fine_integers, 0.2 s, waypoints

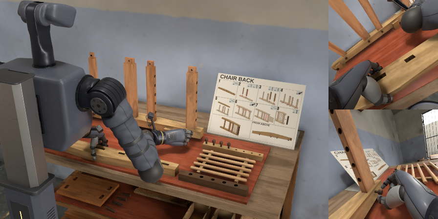R 583 -313 59, 87 -17 -47, -1 -94 34, 10, tips 14 29 124, 16 65 125, 6 44 67, -10 42 60, -22 40 54. L 320 -2 36, 0 -9 -100, -100 1 0, 67, tips 15 -6 124, 21 -87 126, 4 -88 125, -12 -88 122, -27 -87 109. Base. Camera -985 -917 1000, 82 38 -43, 41 -91 -1
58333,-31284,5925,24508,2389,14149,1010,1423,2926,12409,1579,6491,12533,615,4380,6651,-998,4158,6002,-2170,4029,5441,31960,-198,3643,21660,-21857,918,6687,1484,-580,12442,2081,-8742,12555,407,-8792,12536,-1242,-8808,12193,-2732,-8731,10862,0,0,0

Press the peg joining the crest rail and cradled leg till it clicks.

57126,-31302,5909,24506,2393,14142,384,1523,3426,12409,1499,6141,12529,613,4379,7422,-999,3997,6650,-2153,3943,5992,31962,-228,3623,21652,-21856,968,5259,1686,-4783,11542,2082,-6545,12355,472,-7596,12396,-1178,-8217,12185,-2666,-8235,10960,9,-2,5
